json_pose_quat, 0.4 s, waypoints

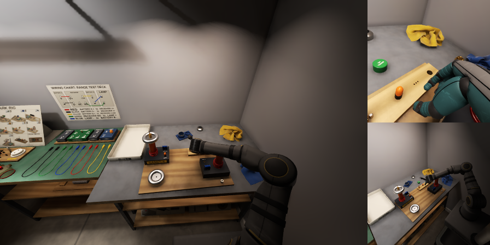R 568 -4 922, 41 14 -90, 32 -95 0, 14, tips 13 20 104, 13 58 106, 5 37 62. Base. Head -3 34. Camera 28 153 1512, 82 -5 -56, -6 -100 0
{"arm": {"position": [0.568, -0.004, 0.922], "rotation": [0.037, -0.962, -0.159, -0.217], "gripper": 0.014, "thumb": [0.013, 0.020, 0.104], "index": [0.013, 0.058, 0.106], "middle": [0.005, 0.037, 0.062]}, "base": [0.000, 0.000, 0.000], "head": [-0.059, 0.599]}

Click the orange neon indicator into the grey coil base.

{"arm": {"position": [0.607, 0.010, 0.898], "rotation": [0.025, -0.968, -0.121, -0.216], "gripper": 0.015, "thumb": [0.013, 0.020, 0.105], "index": [0.013, 0.058, 0.105]}, "head": [-0.061, 0.599]}
